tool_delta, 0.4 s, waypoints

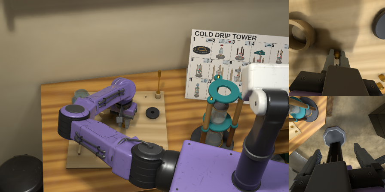R 444 969 778, 0 100 0, 96 0 -28, 94. L -54 1354 1075, 0 100 0, 95 0 -32, 18. Base. Camera 1377, 2 74 67, 100 -2 0

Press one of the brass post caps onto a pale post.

R500500500 L500500469500500500490 B500500500
